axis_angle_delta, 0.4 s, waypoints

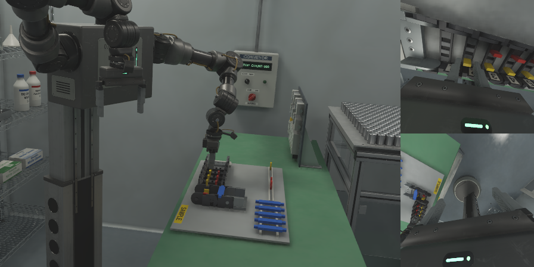R 391 -260 408, 0 0 -100, -33 -94 0, 110. L 279 411 56, 0 0 -100, 47 -88 0, 30. Base. Camera 1267 -1162 687, -54 80 -26, 82 57 6

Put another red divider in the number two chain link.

right position: 0.0 0.0 0.0
left position: 5.7 0.6 4.7; rotation: 0.92 0.26 -0.30 0.1
